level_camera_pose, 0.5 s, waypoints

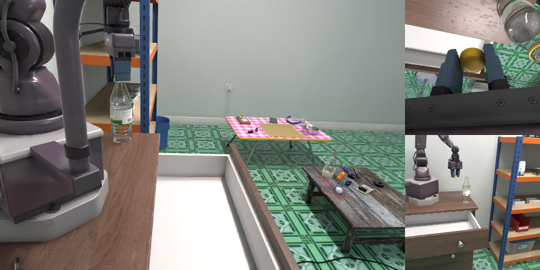R -205 140 728, 1 100 0, -49 0 87, 31. Camera 1148, 3 37 93, 100 -8 0
R449535432501600500451500587031

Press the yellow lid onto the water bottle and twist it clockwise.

R442532453500600500421500561000
